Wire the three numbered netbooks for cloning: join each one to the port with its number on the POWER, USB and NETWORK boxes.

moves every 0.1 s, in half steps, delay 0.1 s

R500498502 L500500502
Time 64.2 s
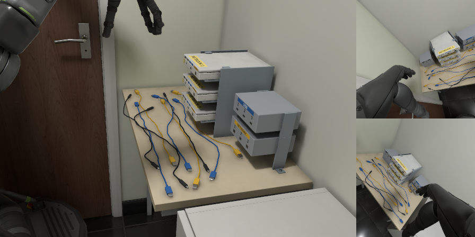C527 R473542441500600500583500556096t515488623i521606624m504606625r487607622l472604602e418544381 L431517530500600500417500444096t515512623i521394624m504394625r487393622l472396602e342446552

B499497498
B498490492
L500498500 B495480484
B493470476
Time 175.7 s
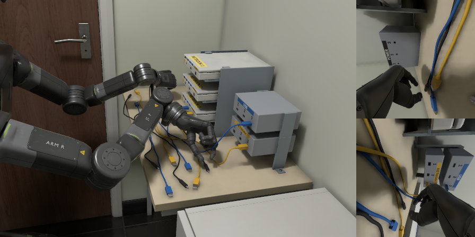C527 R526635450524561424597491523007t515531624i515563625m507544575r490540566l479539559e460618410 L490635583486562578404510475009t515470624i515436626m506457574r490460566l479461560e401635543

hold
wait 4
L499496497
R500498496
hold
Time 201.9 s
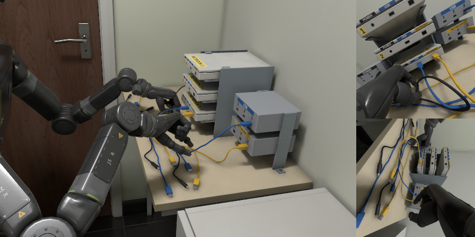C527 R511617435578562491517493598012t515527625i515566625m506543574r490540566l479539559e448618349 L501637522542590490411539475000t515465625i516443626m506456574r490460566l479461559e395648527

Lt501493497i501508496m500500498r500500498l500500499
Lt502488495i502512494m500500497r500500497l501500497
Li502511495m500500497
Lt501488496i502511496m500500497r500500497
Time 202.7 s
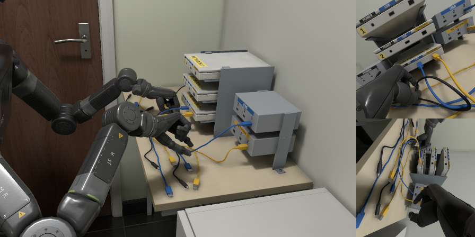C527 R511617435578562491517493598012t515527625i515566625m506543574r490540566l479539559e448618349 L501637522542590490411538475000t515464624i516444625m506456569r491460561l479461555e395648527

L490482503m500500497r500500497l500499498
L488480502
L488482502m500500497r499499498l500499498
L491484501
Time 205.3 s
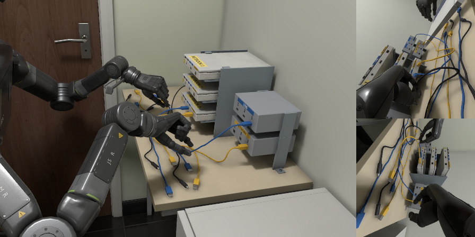C527 R511617436578562491517493598012t515527625i515566625m506543574r490540566l479539559e448618349 L491625522561578515434539564000t516464624i517445626m506455563r490457556l478458551e384634555

L501494509536538491500
L508496507536538491500
R498498499 L510502506534536490500
L515500506532534491500
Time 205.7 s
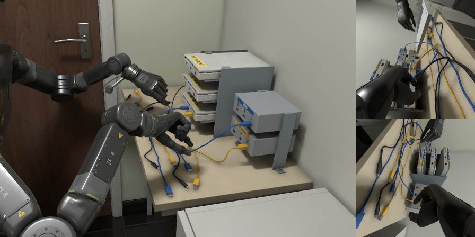C527 R511617436578562491517493598012t515527625i515566625m506543574r490540566l479539559e448618349 L492624523569570517456523587000t516464624i517445626m506455563r490457556l478458551e385627561

L517500507527530492500t501489497i501511496
L526500506519520495500t501493498i501507497
L531502508510510497500t501495499i501505498m500500501r500501501l501500501
L527500507m500501502r500501502l501501502
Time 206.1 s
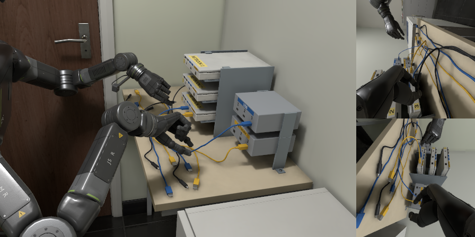C527 R511617436578562491517493598012t515527625i515566625m506543574r490540566l479539559e448618349 L497625525575564515473510596000t516464624i516444626m506455563r490457556l478458551e389624561

L516498504
L506496500t500494498
hold
L500498500
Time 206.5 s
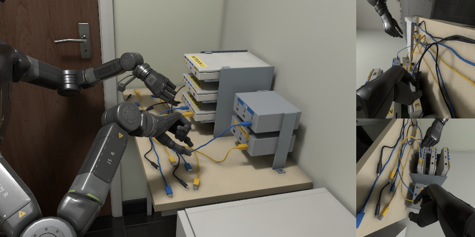C527 R511617436578562491517493598012t515527625i515566625m506543574r490540566l479539559e448618348 L501625526575564515473509596000t516464624i517444626m506456565r490458558l479459553e391624560

hold
hold
hold
L500496500502502494500i501507498m500500501r500500501
L502496501504502491500
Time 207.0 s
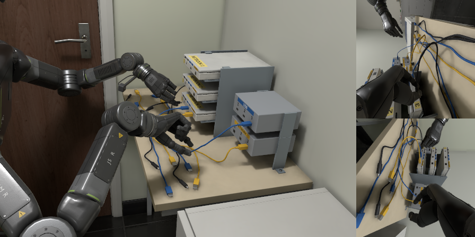C527 R511617436578562491517493598012t515527625i515566625m506543574r490540566l479539559e448618348 L501625526576563515474509596000t516464624i517444626m506456565r490458558l479459553e391624560

L502496501503502493500t499494498
L502496501500502494500
L503496499
L504498500
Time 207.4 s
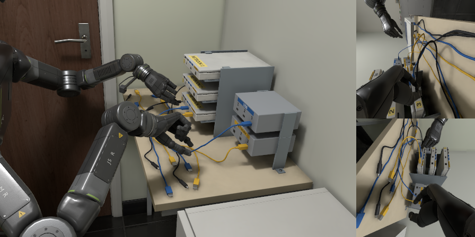C527 R511617436578562491517493598012t515527625i515566625m506543574r490540566l479539559e448618348 L502624526579560514476509597000t516464624i517444626m506456566r490458559l479459553e391625560

L506496502
L506498502
L506498502
L508498501
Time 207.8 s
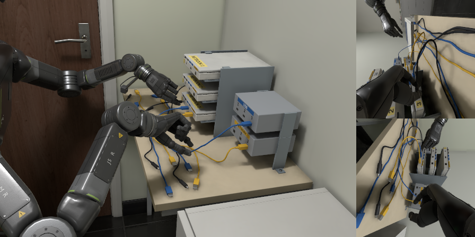C527 R511617436578562491517493598012t515527625i515566625m506543574r490540566l479539559e448618348 L503624526579560514476509597000t516464624i517444626m506456566r490458559l479459553e392624559

L507498503t500493498i500508497m500500499r500500499
L507498503t500492498i501509497m500499498l500500499
Lt500490497i502511496r499499498l500499499
Lt500489497i502512496m500499498
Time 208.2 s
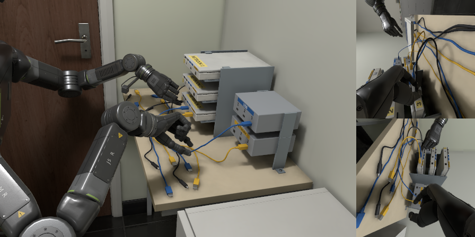C527 R511617435578562491517493598012t515527625i515566625m506543574r490540566l479539559e448618349 L504624526579560514476509597000t517463624i517445625m506455564r490458558l479459552e393624559

Lt500489496i502512495l500499499
Lt500491497i501509496r500500499
Lt499503502i499497502m500502511r501503509l501503508
Lt499500502i500500502
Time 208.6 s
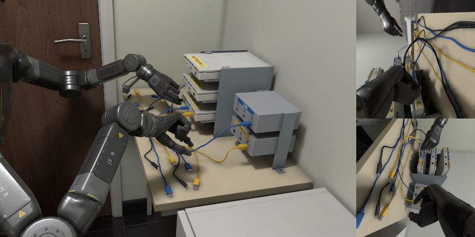C527 R511617436578562491517493598012t515527625i515566625m506543574r490540566l479539559e448618348 L505624527579559514476509597000t516460623i517448624m507456565r490458558l478459553e393624559

Lt499498501i500501501r500502508
Lt500495500i501504499
Lt500496498i501505498
Lt500491497i501509497m500500498r500500498l500499498
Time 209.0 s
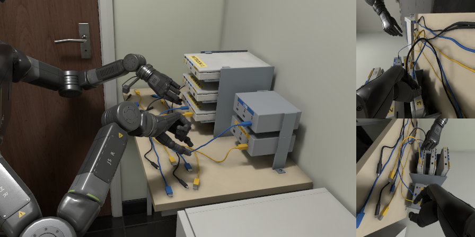C527 R511617436578562491517493598012t515527625i515566625m506543574r490540566l479539559e448618348 L505624527579559514476509597000t516460625i517448626m506457574r490460566l479461560e393624559

Lt500493497i501508497m500500497r500500497l500500497
Lm500500497
Lm500500497r500500497l501500497
Lm500500497r500500497
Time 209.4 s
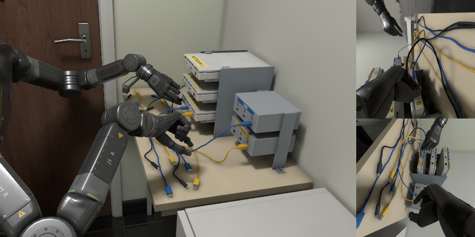C527 R511617436578562491517493598012t515527625i515566625m506543574r490540566l479539559e448618348 L505624527579559514476509597000t515460624i517449625m506457571r490460563l479461557e393624559

L494498500m500500497l501499498
L487498499m500500497r500499497l500499498
L475500498500494500500m500500497
L462502497500484500500l500499498
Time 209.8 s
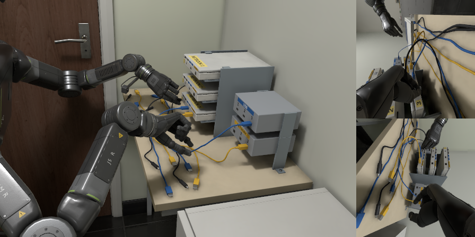C527 R511617436578562491517493598012t515527625i515566625m506543574r490540566l479539559e448618348 L502625527579559515474509596000t515460624i517449625m506457567r490459559l479460554e391625560

L455506499500476500500m500499498r500499499l500499499
L456508502500468500500
L464510503499464502500
L470512505499462502500
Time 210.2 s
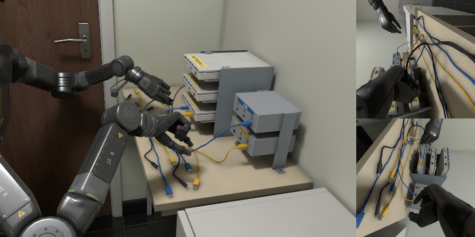C527 R511617436578562491517493598012t515527625i515566625m506543574r490540566l479539559e448618348 L494626527574560531455509589000t515460624i517449625m506456565r490458558l479459553e383628560

L474514506499464502500r499499499
L477516510499462502500
L478518511500462500500
L481522510500462500500t500492498i501508498
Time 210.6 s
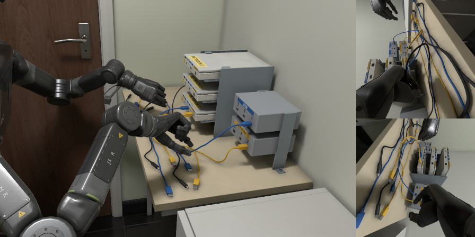C527 R511617436578562491517493598012t515527625i515566625m506543574r490540566l479539559e448618348 L489630530563561548434509575000t515460624i517449625m506456565r490458558l478459553e381635556

L484528508500464500500t501491497l500500499
L487532505499466502500i502509497m500500499
L490536504501472503500t501490497i502509497r500499499
L492534503502482501500t501491497i501508497
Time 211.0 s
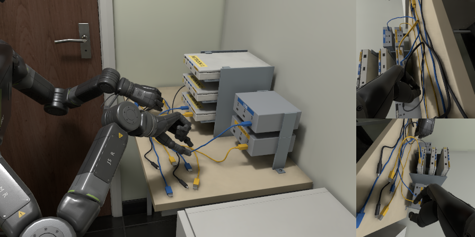C527 R511617435578562491517493598012t515527625i515566625m506543574r490540566l479539559e448618349 L486637532550562561419509558000t515460625i518450625m506456564r490457557l478459552e381642548

L495528502
L497516501500496500500
L498506499500498500500t501489497m500500501r500501501l501500501
L498502499l500500501
